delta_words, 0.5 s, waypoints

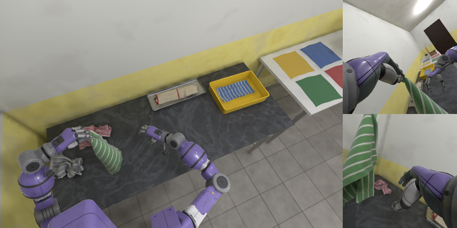R -155 1025 410, -56 83 4, -65 -47 61, 60, tips 15 9 124, 21 84 125, 4 84 125, -13 85 122. L -372 777 318, 50 74 45, -53 67 -52, 0, tips 14 -46 123, 21 -53 126, 4 -46 125, -12 -47 121. Base. Camera 1308, 0 87 49, 100 0 0

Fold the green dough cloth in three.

R left 7 down 10 near 4 tipnear 2 ccw 4 open 1t500499500i500500500m500500500r500500500 L right 7 down 3 near 12 cw 13t506466479i497524488m501510494r500499500 B500500500
